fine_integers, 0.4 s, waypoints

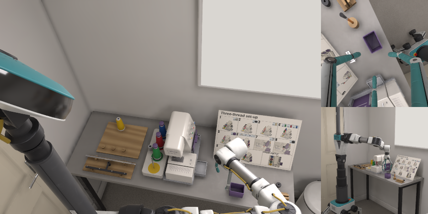R 412 -467 868, 2 4 -100, -36 93 3, 99, tips 0 -56 200, 48 28 200, -48 28 199. Base. Camera -278 -298 2281, 63 11 -77, 7 -99 -9
41152,-46747,86841,-5759,30629,583,9873,0,-5604,19968,4803,2797,19989,-4819,2789,19946,0,0,0

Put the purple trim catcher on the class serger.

35689,-51217,84844,-5330,30903,-10,10048,0,-5559,19962,4830,2820,19989,-4917,2888,20006,-19,72,0
